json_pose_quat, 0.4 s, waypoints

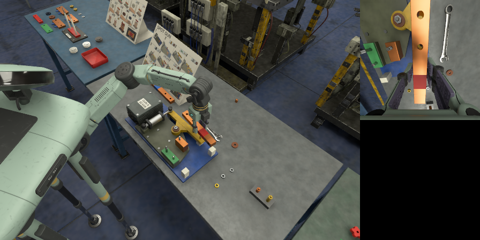R 446 -510 149, 0 -4 -100, 76 -64 3, 30. Base. Camera -184 -598 1005, 60 17 -79, 28 -96 0
{"arm": {"position": [0.446, -0.510, 0.149], "rotation": [0.020, 0.907, 0.421, -0.008], "gripper": 0.030}, "base": [0.000, 0.000, 0.000]}

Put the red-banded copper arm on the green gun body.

{"arm": {"position": [0.427, -0.559, 0.137], "rotation": [0.001, 0.879, 0.476, -0.001], "gripper": 0.018}, "base": [0.000, 0.001, 0.000]}
